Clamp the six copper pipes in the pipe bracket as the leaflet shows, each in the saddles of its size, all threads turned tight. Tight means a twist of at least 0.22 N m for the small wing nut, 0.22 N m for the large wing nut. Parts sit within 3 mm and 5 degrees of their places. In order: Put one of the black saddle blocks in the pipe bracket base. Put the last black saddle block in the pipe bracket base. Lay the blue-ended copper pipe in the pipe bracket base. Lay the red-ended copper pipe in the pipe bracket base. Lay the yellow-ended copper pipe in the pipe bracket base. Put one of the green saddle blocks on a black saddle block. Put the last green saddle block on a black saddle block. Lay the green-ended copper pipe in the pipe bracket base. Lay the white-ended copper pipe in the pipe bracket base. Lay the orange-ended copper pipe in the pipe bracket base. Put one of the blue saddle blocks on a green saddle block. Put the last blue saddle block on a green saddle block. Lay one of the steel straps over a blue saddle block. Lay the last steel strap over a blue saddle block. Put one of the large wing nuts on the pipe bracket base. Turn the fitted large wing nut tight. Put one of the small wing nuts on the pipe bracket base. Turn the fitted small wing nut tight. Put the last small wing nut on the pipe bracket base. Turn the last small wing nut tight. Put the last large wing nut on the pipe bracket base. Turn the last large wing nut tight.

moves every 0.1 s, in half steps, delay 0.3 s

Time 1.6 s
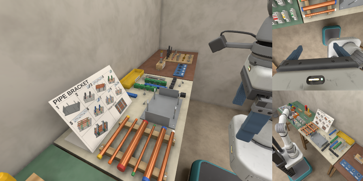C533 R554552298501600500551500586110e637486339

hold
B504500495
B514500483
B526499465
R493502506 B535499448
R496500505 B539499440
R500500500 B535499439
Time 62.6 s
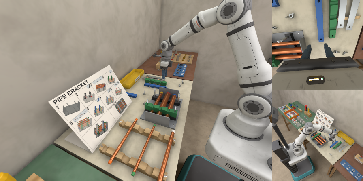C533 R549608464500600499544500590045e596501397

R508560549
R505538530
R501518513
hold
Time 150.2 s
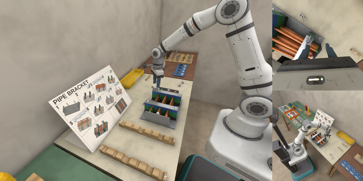C533 R530612437500600500477500597055e589500388

R452500500500490500500
R460500514500490500500
R474500526500490500500
R487500531499490502500
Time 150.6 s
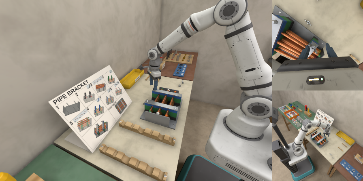C533 R524612433500600500471500596056e586501386

R505500535499490502500
R522500535500490500500
R536500523500490500500
R540500512500490500500
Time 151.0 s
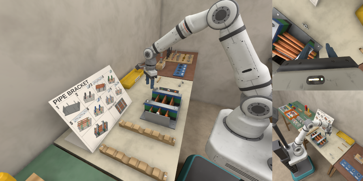C533 R519612437500600500464500593056e582504389

R540500497502490501500
R533498483503490499500
R517500468501490498500
R504500463498490499500
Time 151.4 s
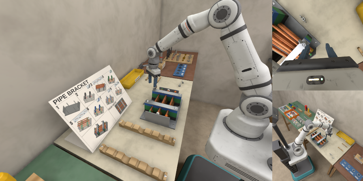C533 R525612442500600499458500591056e585503391

R490500461498490499500
R480500464500490500489
R487502469
R502504475500496500472
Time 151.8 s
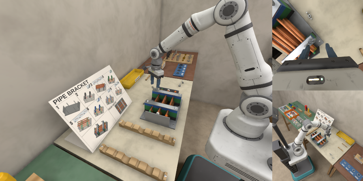C533 R528612436500600500451500587055e588500387

R509504484500492500500
R506504490500486500500
R501502492498488499500
hold
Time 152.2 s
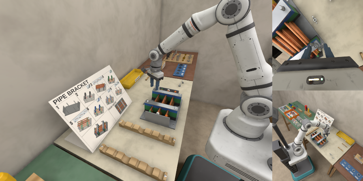C533 R527613430500600500448500585038e587500385

hold
hold
R500500500500540500500
R500500500500578500500
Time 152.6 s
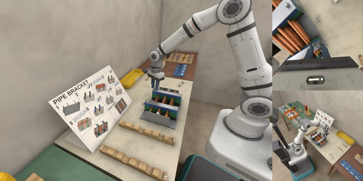C533 R527613429500600500442500582028e587499384

R502500501500600500500
R502500501499598502500
R502500501499584502500
R500500500500564500500
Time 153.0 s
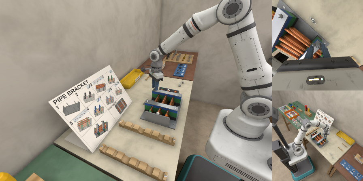C533 R527613429500600500472500596028e587499384

R500500500500544500500
R500500500500532500500
R500500500500520500500
hold
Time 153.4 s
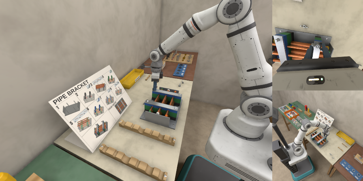C533 R527613429500600500523500597030e588499384

hold
R500500500500488500505
R500500500500476500500
R500500500500478500500
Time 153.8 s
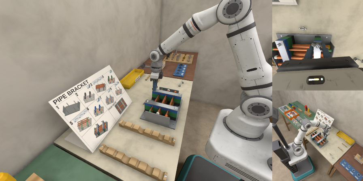C533 R527613429500600500533500595030e587499384

hold
hold
hold
hold
